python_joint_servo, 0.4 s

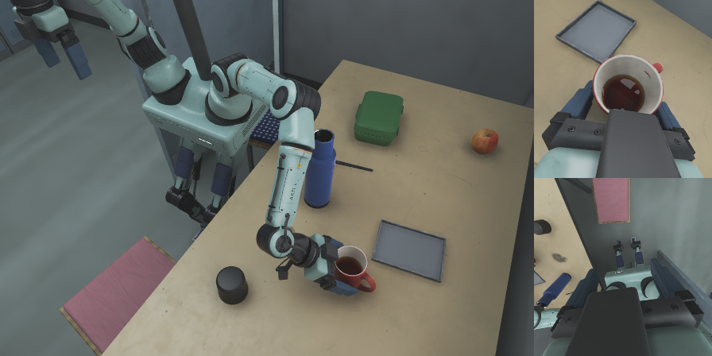R joints -47 21 2 61 -21 106 43, 297 10 446, 0 0 -100, 0 -100 0, 94. L joints 65 47 40 79 -99 77 130, 235 676 42, -38 66 -65, 87 50 0, 94. Torso joints 285. Camera 650 740 845, -54 -36 -76, -51 86 -4
right.servo_j([-0.817, 0.368, 0.039, 1.070, -0.366, 1.857, 0.753])
right.gripper.move(0.094)
left.servo_j([1.139, 0.820, 0.697, 1.376, -1.722, 1.342, 2.268])
left.gripper.move(0.094)
torso.move(0.285)

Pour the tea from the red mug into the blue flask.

left.servo_j([1.138, 0.819, 0.697, 1.376, -1.722, 1.340, 2.268])
left.gripper.move(0.040)
